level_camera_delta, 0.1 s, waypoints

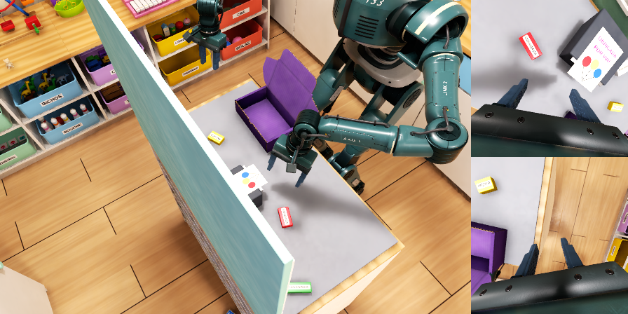R -150 928 971, -10 98 -15, -82 1 58, 44. L 81 955 535, -23 97 -11, -83 -14 54, 83. Base. Camera 1859, -5 85 53, 100 6 0

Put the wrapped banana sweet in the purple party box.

R493502505498498502500 L510510390481470498511 B500500500
